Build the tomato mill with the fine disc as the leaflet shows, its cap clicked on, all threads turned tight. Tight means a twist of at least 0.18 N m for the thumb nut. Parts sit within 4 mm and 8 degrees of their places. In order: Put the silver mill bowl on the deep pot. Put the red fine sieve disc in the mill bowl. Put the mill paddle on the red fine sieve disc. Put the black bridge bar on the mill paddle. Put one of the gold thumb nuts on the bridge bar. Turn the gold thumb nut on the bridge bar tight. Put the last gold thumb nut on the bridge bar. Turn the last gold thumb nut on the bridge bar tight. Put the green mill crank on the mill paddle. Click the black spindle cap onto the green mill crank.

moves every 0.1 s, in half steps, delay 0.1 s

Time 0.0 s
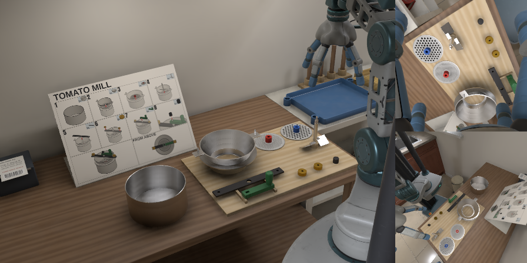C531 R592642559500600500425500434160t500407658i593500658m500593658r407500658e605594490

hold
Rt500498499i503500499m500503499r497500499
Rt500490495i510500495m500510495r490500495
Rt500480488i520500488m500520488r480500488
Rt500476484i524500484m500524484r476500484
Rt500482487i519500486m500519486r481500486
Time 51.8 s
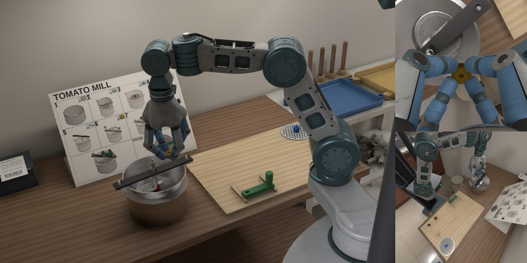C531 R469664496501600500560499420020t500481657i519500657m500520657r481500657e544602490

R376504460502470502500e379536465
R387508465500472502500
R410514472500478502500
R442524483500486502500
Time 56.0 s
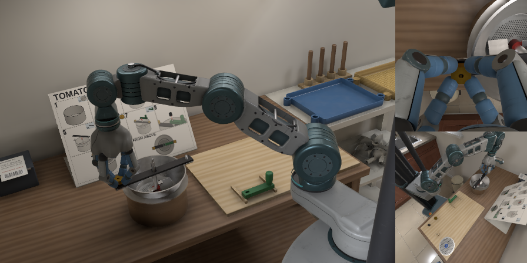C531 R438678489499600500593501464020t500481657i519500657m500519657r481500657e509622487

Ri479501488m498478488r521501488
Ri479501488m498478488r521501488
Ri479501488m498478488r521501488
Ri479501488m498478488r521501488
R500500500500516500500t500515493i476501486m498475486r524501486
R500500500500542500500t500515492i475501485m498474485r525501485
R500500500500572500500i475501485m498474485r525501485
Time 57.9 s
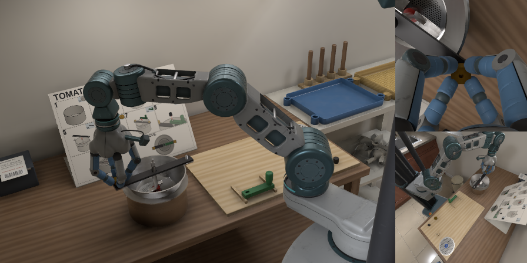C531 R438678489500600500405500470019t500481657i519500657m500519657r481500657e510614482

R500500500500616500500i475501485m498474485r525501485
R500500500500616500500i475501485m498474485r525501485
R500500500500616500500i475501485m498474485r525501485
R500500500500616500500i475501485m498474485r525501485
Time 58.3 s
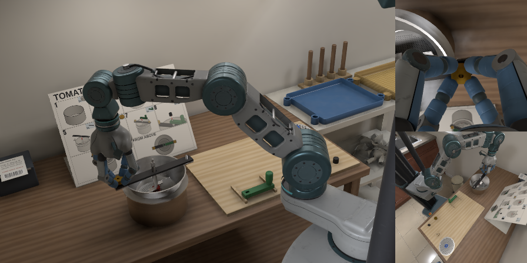C531 R438678489500600500414500550019t500481657i519500657m500519657r481500657e510613480

R500500500500616500500i475501485m498474485r525501485
R500500500500616500500i475501485m498474485r525501485
R500500500500616500500i475501485m498474485r525501485
R500500500500616500500i475501485m498474485r525501485
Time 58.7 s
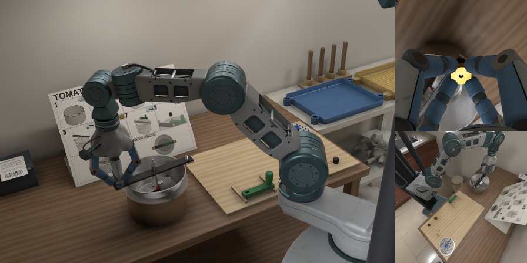C531 R438678489500600500479500598019t500481657i519500657m500519657r481500657e509611479

R500500500500616502500i475501485m498474485r525501485e502494498
R500500500500616502500i475501485m498474485r525501485
R500500500500616500500i475501485m498474485r525501485
R500500500500612500500i475501485m498474485r525501485
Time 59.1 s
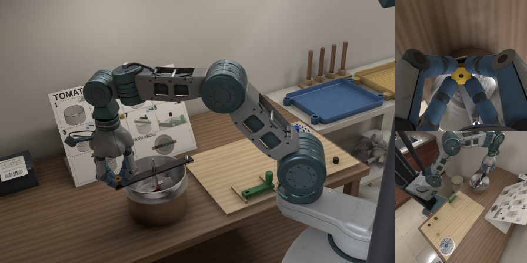C531 R438678489500600500559500581019t500481657i519500657m500519657r481500657e510610478

R500500500500604500500i475501485m498474485r525501485
R500500500500576500500i475501485m498474485r525501485
R500500500500536500500i475501485m498474485r525501485
Ri475501485m498474485r525501485
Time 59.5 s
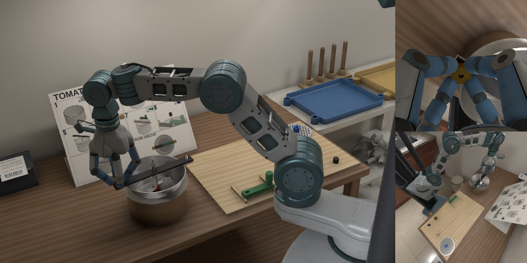C531 R438678489500600500595500530019t500481657i519500657m500519657r481500657e509609476

Ri475501485m498474485r525501485
Ri475501485m498474485r525501485
R500500500500500500500t500510495i482501490m498481490r518501490
Rt500503499i495500498m499494498r505500498
Rt500499500i501500500m500501500r499500500
R500500500500496500500t500497500i503500500m500503500r497500500
R500502500500482500500t500495500i504500500m500505500r495500500
R500500500500442500500
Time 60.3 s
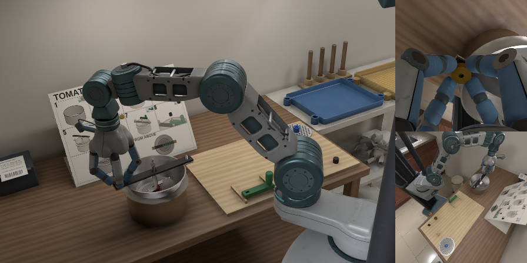C531 R438678489500600500595500530024t500479657i521500657m500522657r478500657e509609476

R500498500500402500500i503500500
R502498500500384500500t500498500i503500500m500502500r498500500
R502500500500380500500e505508515
R500498500500378500500
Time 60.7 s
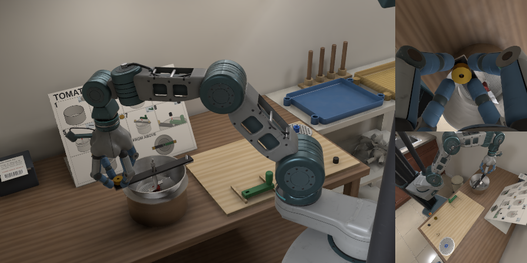C531 R438678489500600500562500578032t500475657i525500657m500526657r474500657e509609477

R500498500500378500500m500501500r499500500
R500500500500380500500
R500500500500380500500
R502500502500380500500
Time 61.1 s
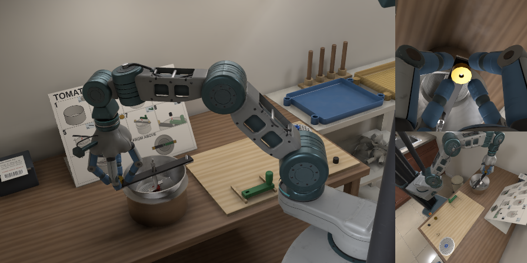C531 R438678489500600500480500598034t500474657i526500657m500527657r473500657e510611479

R500500500500378500500
R500500500500378500500
R500500500500380498500e498516508
R500500500500380498500
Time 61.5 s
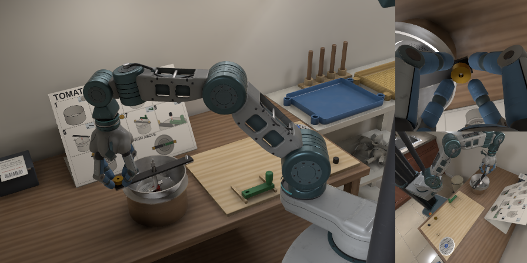C531 R438678489499600500412499548034t500474657i526500657m500527657r473500657e510612480

R500500500500380500500
R500500500500380500500
R500498500500378500500
R500500500500378500500
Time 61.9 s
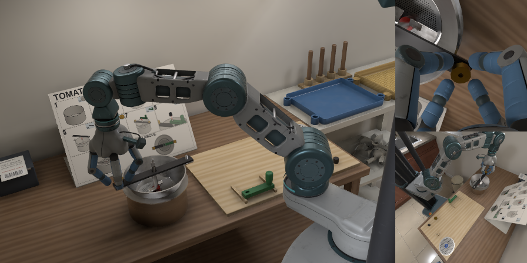C531 R438678489500600500407500464034t500474657i526500657m500527657r473500657e510614482

R500500500500380500500
R500500498500380500500
R500500500500380500500
R502500500500380500500
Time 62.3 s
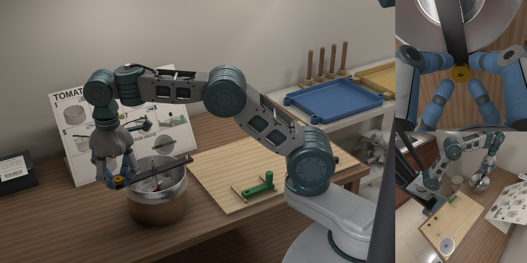C531 R438678489500600500468500405034t500474657i526500657m500527657r473500657e510615483

R500498500500378500500e501514506
R500500500500378500500e499526512
R500500500500380500500
R502502502500380500500
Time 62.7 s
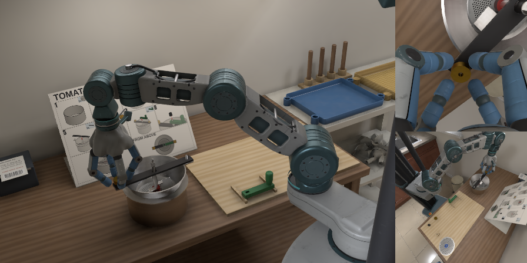C531 R438677489500600500552500415034t500474657i526500657m500527657r473500657e510619484

R502502502500390500500
R500502500500434500500
R500500498500476500500
hold
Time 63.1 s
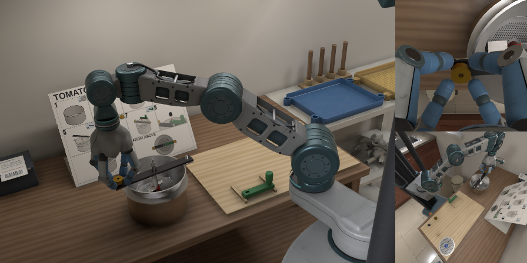C531 R438678489500600500595500470034t500474657i526500657m500527657r473500657e508622487

R500500500
Rm500499500
Rt500504500i496500500m500495500r504500500
hold
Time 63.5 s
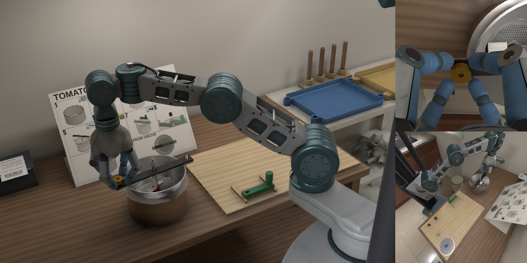C531 R438678489500600500596500472034t500474657i526500657m500527657r473500657e508622487

Rt500504500i496500500m500495500r504500500
Rt500504500i496500500m500495500r504500500
Rt500504500i496500500m500495500r504500500
Rt500504500i496500500m500499500r504500500
Rt500501500i499500500m500499499r499500500
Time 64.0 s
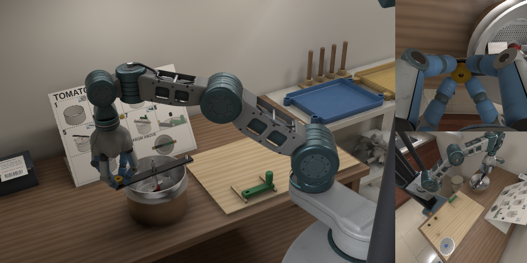C531 R438678489500600500596500471022t500479658i521500658m500521658r479500657e508622487

Rt500507497i489500495m500488494r510500495
Rt500513493i480500489m500478488r520500489
Rt500515492i478500487m500476487r522500488
R500498500500530500500
R500498500500574500500i478500488m500476487
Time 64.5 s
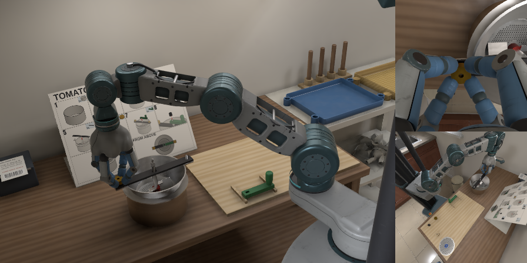C531 R438678489500600500595500470019t500481657i519500657m500519657r481500656e508622487

R500498498500606502500r522500488
R500498498500616502500t500516491i476500486m500474485r524500486e510470475
R500498500500616500500
R500498500500614498500e499480485
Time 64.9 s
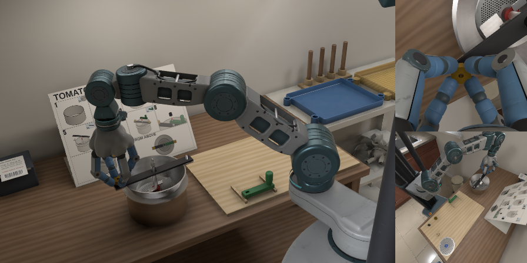C531 R438678489500600500549500413019t500481657i519500657m500519657r481500656e510619485

R500498502500616500500
R502498500500616500500
R500498498500616500500
R500498500500616500500
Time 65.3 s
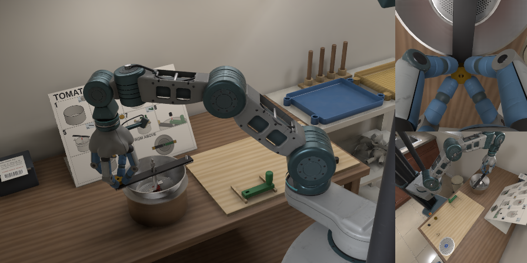C531 R438678489500600500469500405019t500481656i519500657m500519657r481500656e510616483

R500498500500616500500
R500498500500616500500e499494496
R502498500500616500500
R502498500500616500500
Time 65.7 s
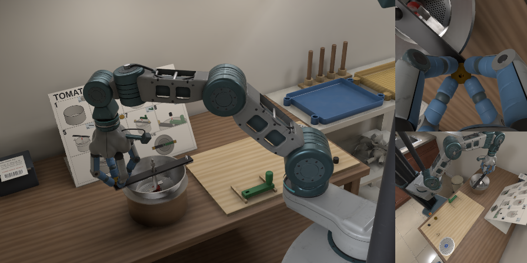C531 R438678489500600500409500460019t500481656i519500657m500519657r481500656e510614482

R500498500500616500500
R500498500500616500500
R500498500500616500500
R502498498500616500500e498498498
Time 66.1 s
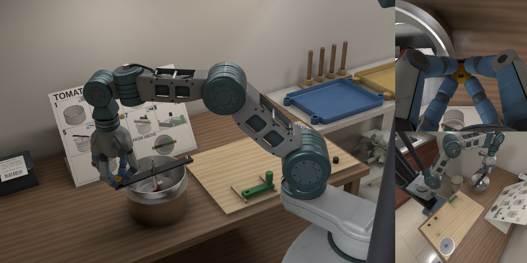C531 R438678489500600500409500541019t500481656i519500657m500519657r481500656e510612480

R502498500500616500500
R502498500500616500500
R500498500500616500500
R500498498500616500500
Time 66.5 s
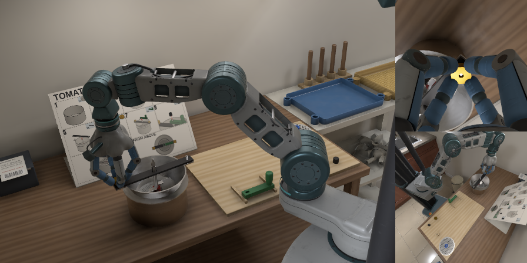C531 R438678489500600500469500595019t500481656i519500657m500519657r481500656e510612479

R500498500500616500500
R500498500500618502500
R500498500500618502500
R500498500500616500500
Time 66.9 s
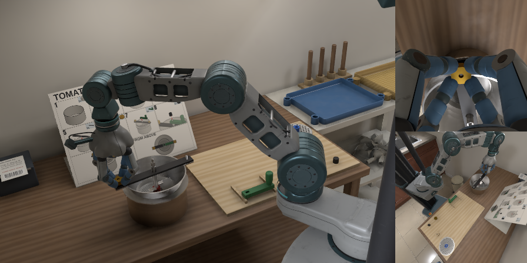C531 R438678489500600500550500586019t500481656i519500657m500519657r481500656e509610478

R500498500500600500500
R502498500500576500500
R502498500500546500500
hold
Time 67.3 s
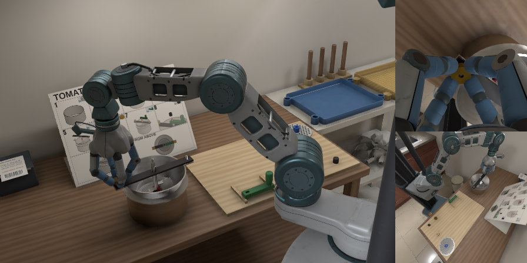C531 R438678489500600500592500539019t500481656i519500657m500519657r481500656e509609476

R500498500500504500500
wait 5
R502496500
Ri475501485r524501486
hold
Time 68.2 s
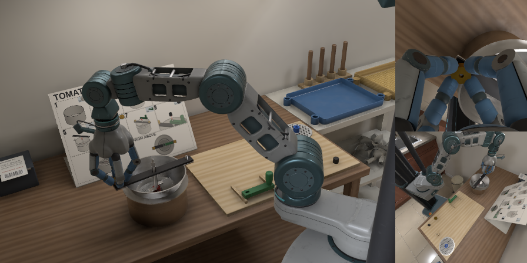C531 R438678489500600500594500535019t500481656i519500657m500519657r481500656e509609476

hold
Rt500511494i482501490m500481490r517501491
R500498500500498500500t500503499i495500498m500494498r505500498
R500498500500496500500t500499500i501500500m500501500r499500500
R500498498500486500500t500497500i503500500m500503500r497500500
R502498498500448500500t500495500i505500500m500506500r495500500
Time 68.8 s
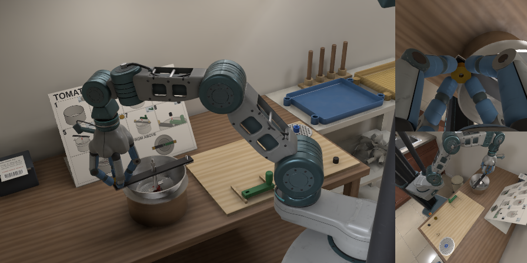C531 R438678489500600500593500537023t500479657i521500657m500521658r479500657e509609476

R502498500500406500500t500494500i506500500m500506500r494500500
R500500500500386500500
R500500500500382500500m500502500
R500500500500380500500i501500500
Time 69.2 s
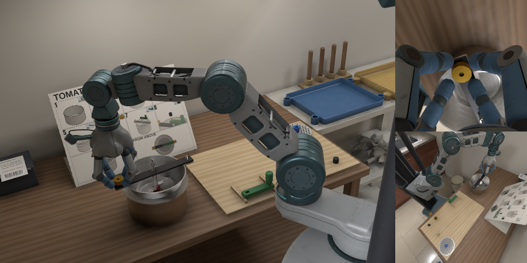C531 R438678489500600500551500586034t500473657i527500657m500527658r473500657e509609477

R500500500498380500500e502512517
R500500502498380500500
R500500502500380500500
R500498500500380500500
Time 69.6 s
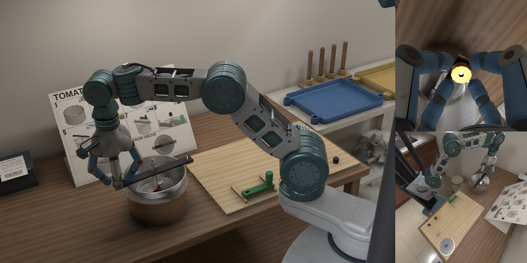C531 R438678489500600500468500595035t500473657i527500657m500527658r473500657e510611479

R500500498500380500500
R502500502500382500500
R500500500500382500500
R500500500500380500500
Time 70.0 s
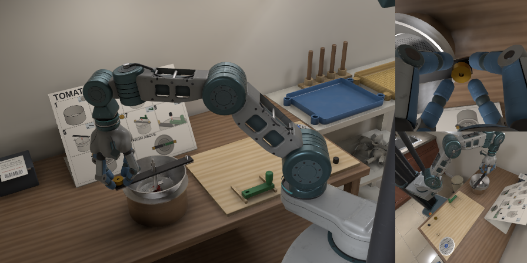C531 R438678489500600500407500537035t500473657i527500657m500527658r473500657e510612480

R500500500500380500500
R500500500500382500500
R500500500500382500500
R500500500500380500500
